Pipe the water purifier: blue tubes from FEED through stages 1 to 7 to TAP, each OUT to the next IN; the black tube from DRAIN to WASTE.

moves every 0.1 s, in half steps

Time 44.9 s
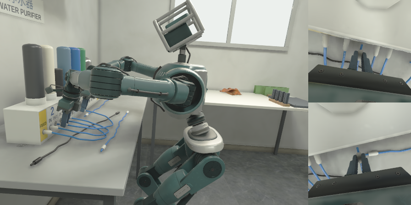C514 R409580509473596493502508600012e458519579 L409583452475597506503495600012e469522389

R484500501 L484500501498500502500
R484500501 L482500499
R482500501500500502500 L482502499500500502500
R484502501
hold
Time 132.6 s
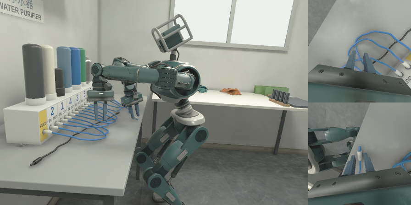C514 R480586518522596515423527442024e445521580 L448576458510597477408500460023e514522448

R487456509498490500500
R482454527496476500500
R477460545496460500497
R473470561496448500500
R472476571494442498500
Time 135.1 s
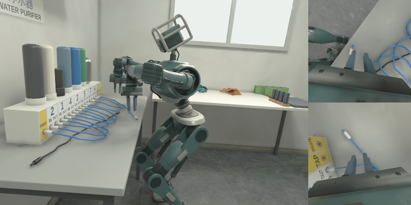C514 R438572609494597522599504511021e444521671 L477578514510596476409500459023e499519457

R464518570506442496500 L518502533
R466516566506446496500 L515502525
R473512551506456496500 L509500517
R482508533504470498500 L504500508
R489504515 L500500504
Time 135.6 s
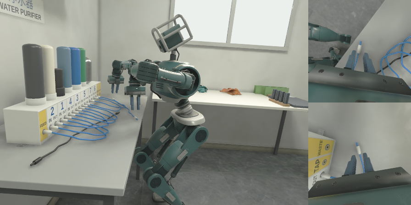C514 R430576624487597522586500551021e455527684 L480578520510597476409500459023e495519461

R498502504500496500500
L500500500
hold
R498502500 L500502498
R498514500 L500512498
R496528502 L500524496500498500500
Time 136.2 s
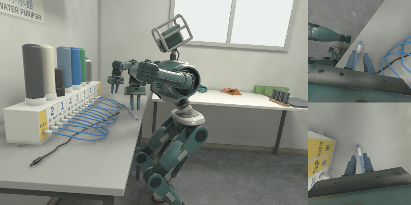C514 R429577624486597522585500553021e455527685 L480579520510597476409500459023e495520461

R494542504 L502534494
R494548506 L502540494
R496544506 L502538494
R496534506 L502530492e504510494
R498524506 L502524494
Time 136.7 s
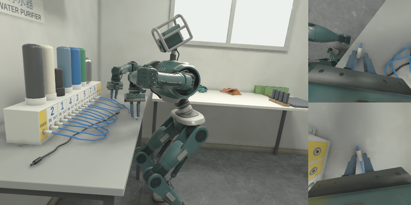C514 R428588625486597522585500552021e456530685 L481589518511597476409500459023e495524460

R498516504 L500518496
R498510502
hold
L500502500
R500504502500500500479 L500502500500500500477
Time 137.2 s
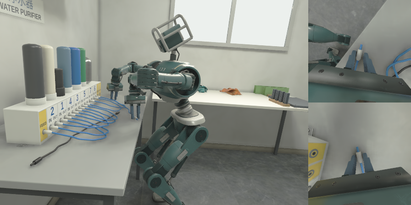C514 R428590626486597522585500553021e456531685 L481591517510597476409500459023e496525459

hold
hold
R498504500
hold
hold
R498494500 L498492500
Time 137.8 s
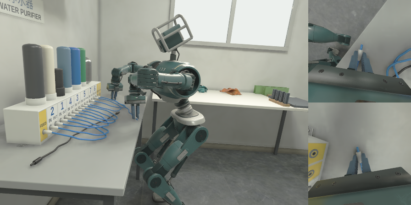C514 R428590626486597522585500553012e456531685 L481591517511597476409500459012e496525459

R498482500500498500500 L496482502500504500500
R498458498500494500500 L490460507500512500500
R496434494500488500500e500476498 L483438515500522500500
R494416492500484500500e498470496 L471422524500534502500
R493410490500480502500e496470492 L462416532500544502500
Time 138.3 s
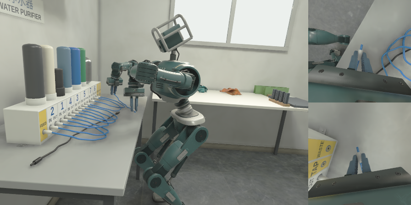C514 R427577625484597521581501559012e456527685 L477579520506597475404500473012e494518462

R491416487500474502500 L452418539500552502500e482432543
R487426483500472500500 L445428547500556502500e479436549
R487444481498470500500 L437446553500560504500e473460551
R487466481498470502500 L431468556500562504500
R485484479498468502500 L425484560500566504500
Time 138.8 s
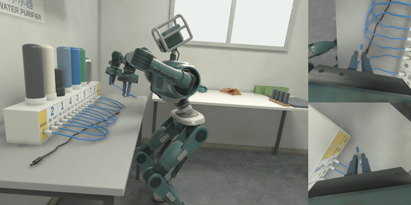C514 R424559621478596515563502578012e455522683 L462562533492597476403498524012e487507474

R485494479498468500500 L422492564502566504500
R485500479498468500500 L422498566502566504500
R485500479498470502500 L422500564502564504500
R485502479498470502500 L422502564502564502500
R485504479498468500500 L422504564502566502500
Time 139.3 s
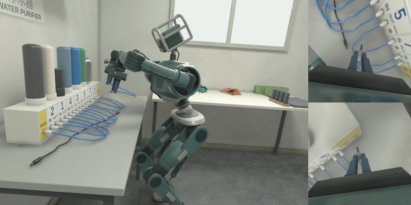C514 R420559615474596506538504593012e454522682 L441561550479597486434497575012e478510487

R485514481496468500500 L424512562504566504500
R487524481496468500500 L427522558504564504500
R487542481498470500500 L431540556502562502500
R489558483498472500500 L437558553502558502500
R491568485498478500500 L443570545502548502500
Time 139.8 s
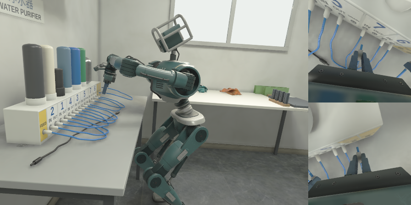C514 R416567610474596497510506599012e453525682 L422570566475597502485494599012e471519498

R493568488498484500500 L452570537502534502500
R494556492498490500500e500508500 L466558528502520500500
R496538496 L479540517
R498518498 L492520508500502500500
R500506498500500500500 L498508502
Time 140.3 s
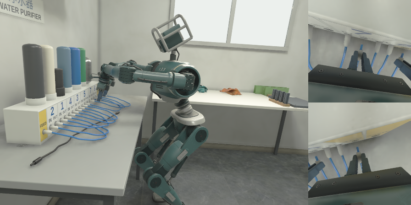C514 R415580608474596494502507600012e453528683 L415582572476597507502493600012e469528505

hold
hold
hold
hold
R492500500 L492500500
R486500501500498500500 L484500501498500500500
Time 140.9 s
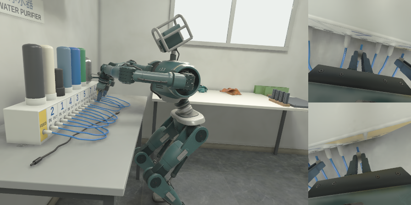C514 R414580608474596494502507600012e453528682 L413583572476597507502494600012e469528505

R482502501 L482500501496500500500
R482500501498498502500 L484500501
R484500499 L484498499
R484500499 L484500501
R484500499 L484500501
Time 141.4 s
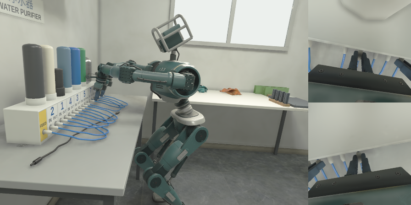C514 R410580608473596493501508600012e452528682 L410582572476597505502495600012e468528509

R482500501 L482502499500500502500
R484502499500500502500 L484504499
hold
hold
hold
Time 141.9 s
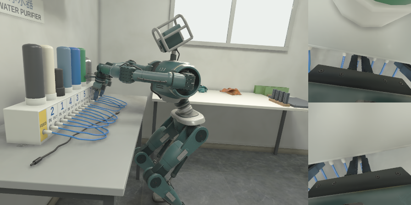C514 R409580608474596493500508600012e452528681 L408582572476597505503495600012e468528511

R480502499500500504500 L484504499500500502500
R468504500500500506500 L474506499500500504500
R460504500 L466506500
R454504499498502508500 L460506500500500506500
R454504499497502510500 L462508500
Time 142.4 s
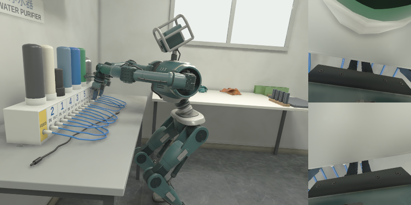C514 R407580608474596493500507600012e451528680 L406582572476597504503496600012e468528513

L468508498502500506500
R464504500
hold
R466504500 L470506498
R484502499498500504500 L486504499502500504500
R500500500498500502500 L502502498502500500500
R504500500498500500500 L504502498
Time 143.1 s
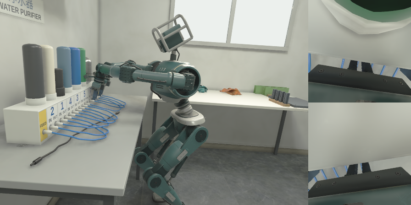C514 R407580608474596493501508600012e451528681 L406582572476597504503496600012e468528512

R504500500500500500500 L504502498
hold
hold
R500500500 L500502498
R498500500500500500510 L500502498500500500510
R498500500500500500508 L500502498500500500508
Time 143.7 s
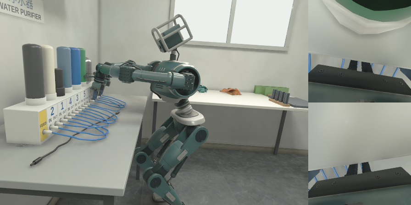C514 R407580608474596492501508600013e451529681 L406582572476597504503496600016e468528512

hold
hold
R502498500 L500500500
R504492500 L502494500
R508482502 L506482498
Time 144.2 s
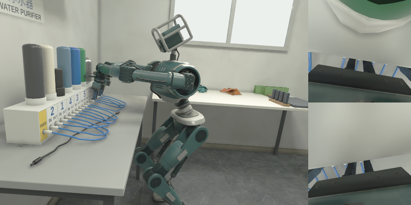C514 R407579608474596492501508600020e451528681 L407581572476597504503496600020e468527512

R518468505 L516466495
R528456506500502500500 L529454486500498500500
R534456500500506500500 L538456466500492500500
R537464492502512500500 L541462446500486500500
R531476478502518500500 L538478424500480498500
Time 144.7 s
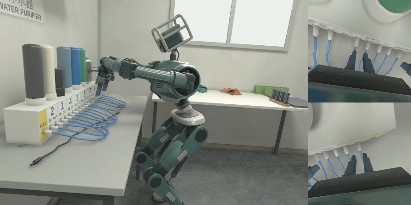C514 R415569608473596495507508599020e453526682 L415571563475597503496496600020e470521502

R526490467502524500500 L535490408500474498500
R524498461502526500500e468480462 L532500400500470500500
R522500459502526500500 L532500398498470500500
R522502459500526500500 L532500396498470498500
R522502459500526500500 L532502398498470498500
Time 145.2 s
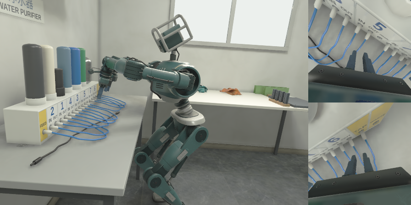C514 R421568598473596502530506595020e445522672 L424570536476597495469497595020e479520480

R522500459502528500500 L532502398500470500500
R522500457502528500500 L532500396500470500500
R522500459500526500500 L532500396498470498500
R522502459500526500500 L532502398498468498500
R522500459500528498500 L532502398500468500500e561496447
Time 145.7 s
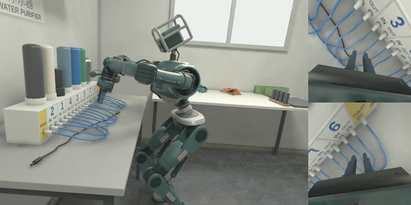C514 R427568586475596510552505585020e437518657 L433571509478597488444497583020e494520462

R522500459500528498500 L532500396500470500500
R524500459500528500500 L532500396498470498500
R522500459502526500500e487482441 L532500398498470498500
R522500459502526500500 L532500398498470500500
R522500459500526500500 L532500396498468500500
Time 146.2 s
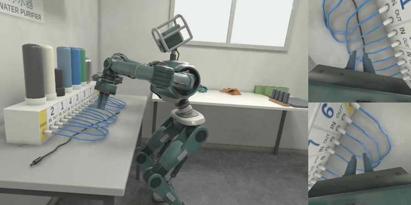C514 R433568576479596517572504569020e433515642 L441571482482597482423498564020e511521450

R524502457500528498500 L532500396500468500500
R524502457500528498500e497484446 L532500396500468500500
R524500457500526500500e505468442 L534500396500470500500
R524498459500526500500e505476448 L534500398498470498500
R522500459500526500500e503490448 L534500400498470498500
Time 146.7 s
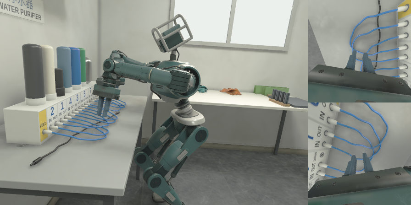C514 R440568564485596522587503549020e432510627 L450571455489597477408499540020e526524444

R522502459500528498500e503498448 L532500398498468500500
R524502459500526498500e505498450 L532500398500470500500
R524502457500526498500 L534500396500470500500
R524500457500526500500 L534500398498470500500
R524500457500528500500 L534502398498470498500
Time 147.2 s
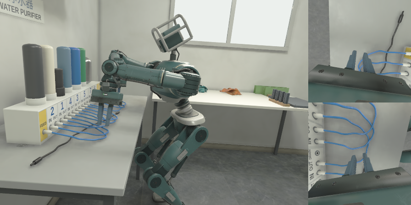C514 R446568553492596525597501526020e434510613 L459571427496597475401499512020e536526442

R524502459500528500500 L532502400500470498500
R522502459498526500500 L532500400500470500500
R522502459498524498500 L531500404498470500500
R520502463500522498500 L529500413498474500500
R516502473500518500500 L522502435498480500500e494492502
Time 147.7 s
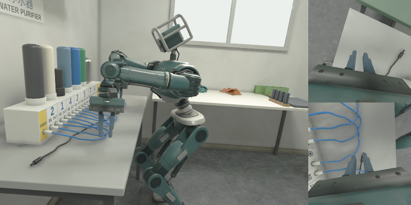C514 R452569543499596527600500504020e436510602 L468571403503597475401500486020e536526442

R511500483500512500500 L514502457500486500500
R505500490 L505498478
hold
R500500500 L500500500
hold
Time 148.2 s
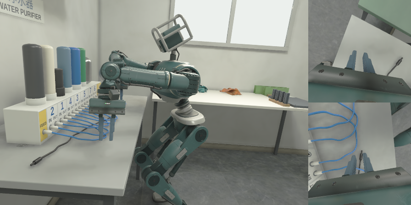C514 R453569541500596527600500500020e437511599 L469571399505597475402500482020e535525442

hold
hold
B500502498
B500506492
B501513483
B502519475
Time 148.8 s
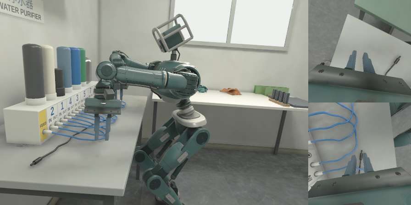C514 R453569540501596526600500497020e438511599 L464571398504597475401500486020e533525440

B503525467
B503530461
B503533457
B503534454
B504535453
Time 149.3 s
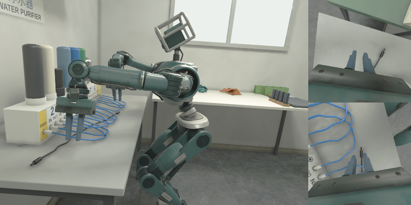C514 R451569537505596526598500482020e446511598 L441571395500597475400500501020e516525426

B504534455
B504532458
B503528462
B502524468
B501519475
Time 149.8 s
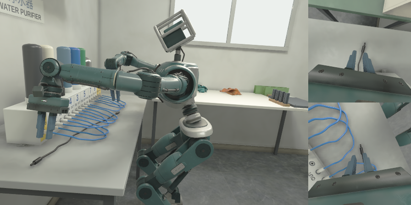C514 R450569535509596525595500468020e453511595 L420571395496597475401500515020e497525415

B501512484
B501506492
hold
hold
R504526498 L500524504
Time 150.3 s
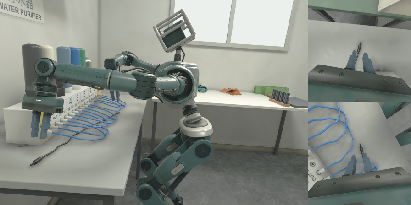C514 R450569534509596525594500466020e455511595 L416572395496597475401500517020e493525413

R508556498 L498550506
R510572503 L498568500
R510572507500502500500 L498568496
R507560510 L498556494
R503544510 L496544492
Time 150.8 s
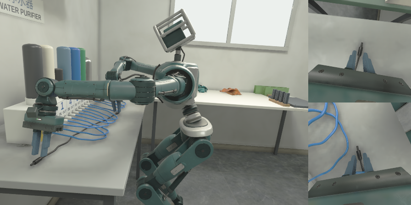C514 R452586536509596525594500465020e453519595 L416587395496597475401500517020e493530413

R502530508 L498530494
R502522506 L500522496
R502512502 L500510496
hold
hold
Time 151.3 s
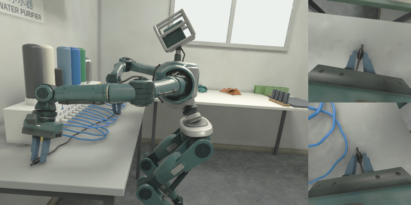C514 R452589536509596525594500465020e452521596 L416591394496597475401500517020e493531413

R502508502500500500480 L498500502500500500480
hold
L500500500
hold
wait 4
L496502500
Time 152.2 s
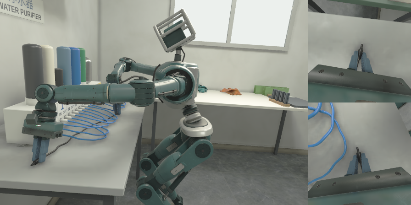C514 R453589536509597524594500465012e452521596 L416591394496597475401500517012e493531413

hold
hold
hold
R496500504 L502494500
R498490504 L506484500
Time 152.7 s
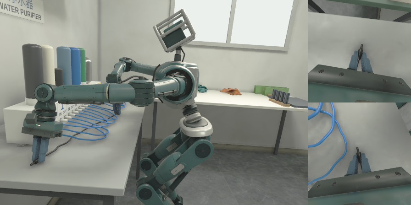C514 R452589537509597524594500465012e452521596 L416591394496597475401500517012e493531413

R504472502 L522468499
R512456499 L540454498
R518448499 L562448497
R522448499 L580448497
R526456499 L594456497
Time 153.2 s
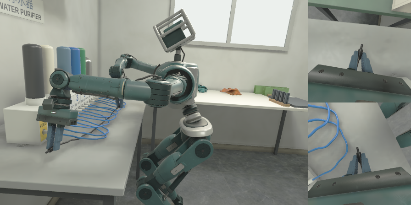C514 R456578536509597525594500465012e454515597 L431578394495597475402500517012e506530408

R528464500 L600464498
R528470500 L602472496
R528474500 L604476496
R526476503500496500500 L600478504500502500500
R524474509500490500500 L587476515500506500500
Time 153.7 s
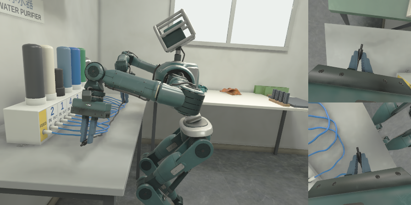C514 R464570537508597525594500467012e455510597 L457571394494597475402499518012e531534404

R517470521500482500500 L564474538500514498500e552522507
R508468533502472500500 L539472562500522498500
R500468544502464500500 L515472585500528500500
R493468552500458500500e517468549 L500474598500530500500
R485472555500458500500e523462555 L486478605502532500500
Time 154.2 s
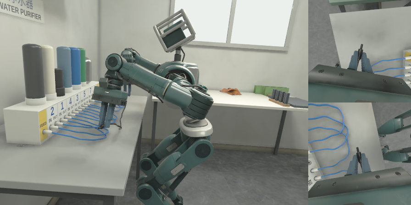C514 R464562547499596526600501497012e457505606 L463564413489596476408499540012e538536405

R479478557500460500500e521476559 L480482607502532500500
R475486557500462500500 L474488605502530500500
R471490556500462500500e521494561 L470492606502528502500
R467494554500464500500e527488560 L468496606502526502500
R463496554500466500500e525498559 L466498602502526500500
